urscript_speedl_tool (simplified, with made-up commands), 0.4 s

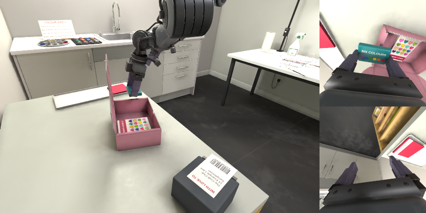R -40 306 1051, -43 89 15, -34 0 -94, 94. L -108 331 695, -24 97 -8, 33 1 -95, 79. Base. Camera 441, 2 51 86, 100 -4 0

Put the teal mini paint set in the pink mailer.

right: speedl(in_tool([0.000, 0.000, 0.000, 0.00, 0.00, 0.00]), a=5)
right: rq_move(0)
left: speedl(in_tool([-0.025, 0.232, 0.006, 0.03, 0.00, 0.14]), a=5)
left: rq_move(53)
set_base([0.000, 0.000, 0.000])
